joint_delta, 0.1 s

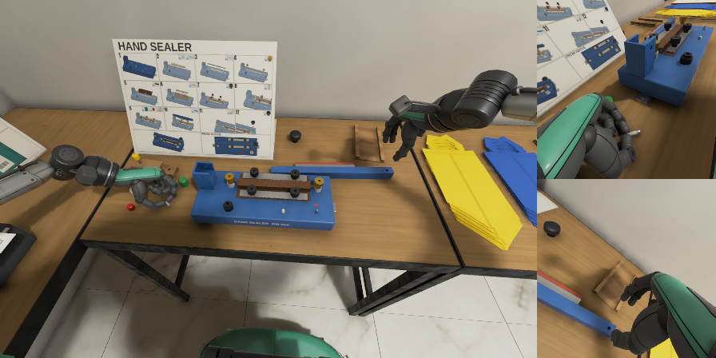R joints 115 62 -120 106 61 -47 57, 571 -259 108, 0 1 -100, 100 3 0, 46, tips 15 17 124, 24 77 125, 7 78 125, -10 40 66, -22 40 59. L joints 31 71 -42 90 119 -54 -37, 441 293 -3, -31 -39 -87, -79 61 0, 0, tips 18 -37 106, 19 -53 108, 6 -44 71, -10 -40 63, -21 -39 57. Torso joints 213. Base. Head 4 43. Camera 151 6 495, 61 6 -79, 8 -100 -1

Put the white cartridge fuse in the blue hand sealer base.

R500500500500500500500501t500500500i500500500m500499500r500500500l500500500 L501504502505501498504501t500497498i500502499m500500498r500499498l500499498
